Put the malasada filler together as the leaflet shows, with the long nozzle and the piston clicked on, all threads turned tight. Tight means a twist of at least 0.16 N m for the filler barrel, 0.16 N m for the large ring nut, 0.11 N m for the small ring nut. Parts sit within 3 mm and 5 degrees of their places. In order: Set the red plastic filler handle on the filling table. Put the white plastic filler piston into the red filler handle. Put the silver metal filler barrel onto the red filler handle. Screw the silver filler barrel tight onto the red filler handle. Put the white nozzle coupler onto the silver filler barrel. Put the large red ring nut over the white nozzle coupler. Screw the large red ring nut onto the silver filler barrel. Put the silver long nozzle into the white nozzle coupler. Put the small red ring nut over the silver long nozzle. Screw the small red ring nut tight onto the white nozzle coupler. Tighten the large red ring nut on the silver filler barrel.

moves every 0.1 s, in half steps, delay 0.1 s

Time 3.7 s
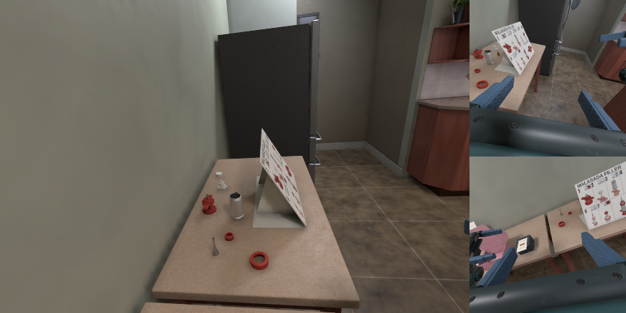C521 R629544357406533509515517597110e707586387 L588557313504528596600505494110e562603224

hold
R500496500 L500498500
R500488500e500488500 L500490500e500488500
R500478500e500478500 L500478500e500476500
R500468500e500468500 L500466500e500468500
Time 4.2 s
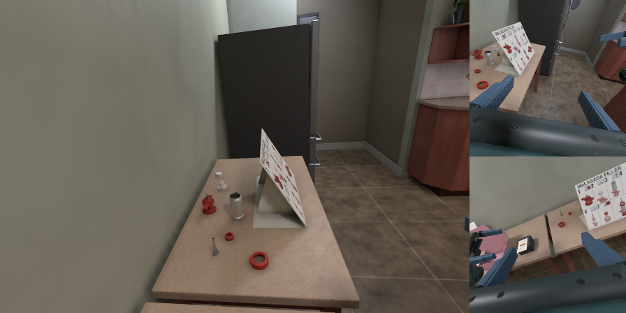C521 R629542357406533509515517597110e707585387 L588555313504529596600505494110e562602224

R500460500e500460500 L500458500e500460503
R500452500e496452501 L500450500e498452504
R500454500e497456500 L500456500e500456503
R500458500e500458500 L500460500e500460500
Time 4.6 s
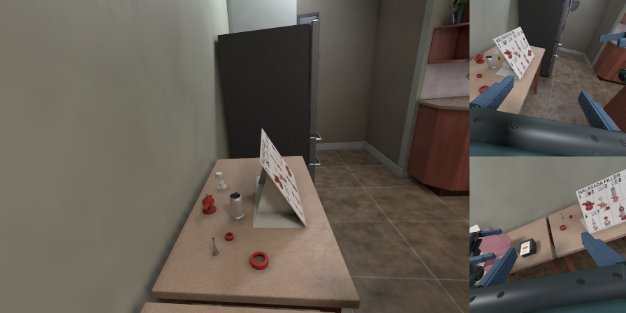C521 R629532357406533509515517597110e707576387 L588545313504529596600505494110e562593225

R500460500e500460500 L500460500e500460500
R500462500e500462500 L500462500e500462500
R500462500e500462500 L500462500e500462500
R500464500e500464500 L500462500e500462500
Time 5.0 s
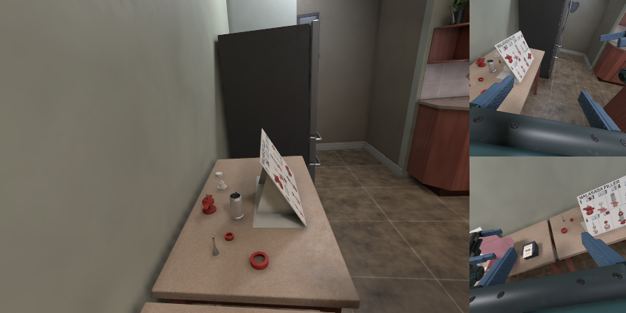C521 R629523357406533509515517597110e706567387 L588536313504529596600505494110e562584225

R500464500e500464500 L500464500e500464500
R500466500e500466500 L500464500e500466500
R500462500e500462500 L500462500e500462500
R500462500e500462500 L500462500e502462499
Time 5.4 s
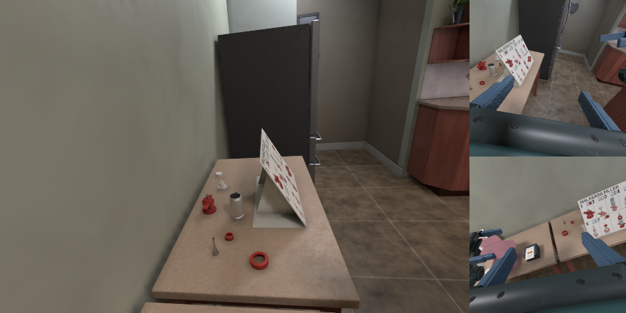C521 R629515357406533509515517597110e706559387 L588528313505529596600505494110e562575225

R500460500e500460500 L500460500e500460500
R500460500e500460500 L500460500e500460500
R500462500e503462500 L500462500e500462500
R500462500e502462499 L500462500e500462500
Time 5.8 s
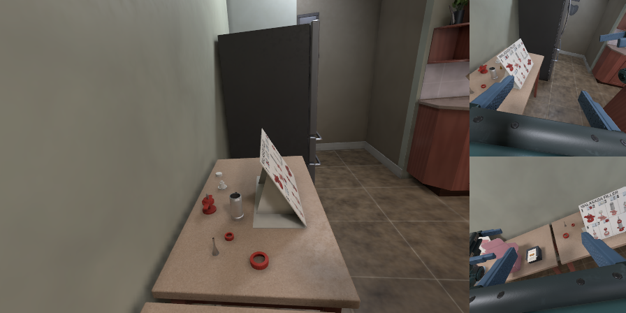C521 R629506357406533509515517597110e706550387 L588519313504529596600505494110e562566225

R500464500e500464500 L500464500e502462499
R500460500e500460500 L500462500e500460497
R500462500e503462500 L500462500e500462497
R500470500e506468501 L500470500e502468496
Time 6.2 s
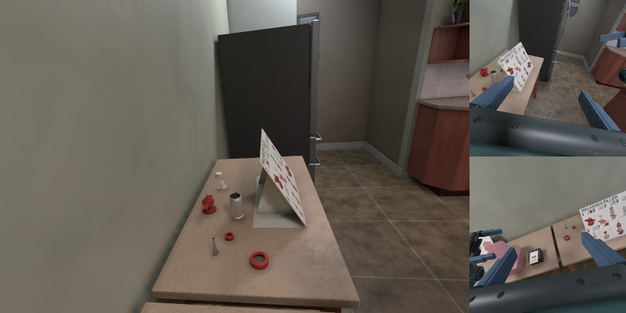C521 R629498357406533509515517597110e706541387 L588511313504528596600505494110e562558225

R500480500e504480499 L500480500e502480496
hold
hold
hold
